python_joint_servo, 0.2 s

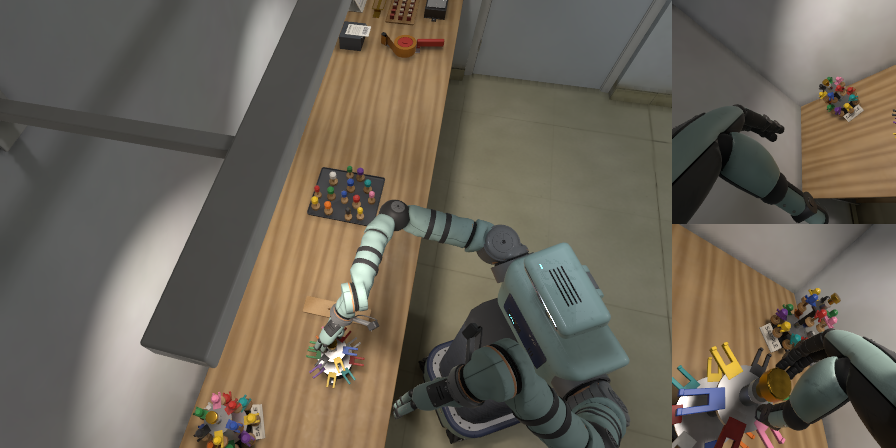R joints 95 59 -67 91 100 -79 58, 608 -142 259, -1 -1 -100, 93 36 -1, 39, tips 12 13 104, 18 65 105, 4 65 105. L joints 151 45 -83 49 149 -131 84, 487 112 641, 0 0 -100, -100 0 0, 81, tips 13 10 103, 18 -89 104, 3 -90 105. Torso joints 223. Base. Camera 626 193 1498, -10 -49 -87, -95 30 -6
right.servo_j([1.655, 1.026, -1.174, 1.588, 1.745, -1.379, 1.012])
right.gripper.move(0.039)
right.move_thumb(0.012, 0.013, 0.104)
right.move_index(0.018, 0.065, 0.105)
right.move_middle(0.004, 0.065, 0.105)
left.servo_j([2.636, 0.794, -1.446, 0.852, 2.604, -2.280, 1.474])
left.gripper.move(0.081)
left.move_thumb(0.013, 0.010, 0.103)
left.move_index(0.018, -0.089, 0.104)
left.move_middle(0.003, -0.090, 0.105)
torso.move(0.223)
base.move(0.000, 0.000, 0.000)

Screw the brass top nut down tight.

right.servo_j([1.559, 0.991, -1.027, 1.427, 2.022, -1.357, 0.332])
right.move_thumb(0.012, 0.014, 0.104)
right.move_middle(0.004, 0.064, 0.105)
left.servo_j([2.636, 0.794, -1.446, 0.851, 2.603, -2.280, 1.473])
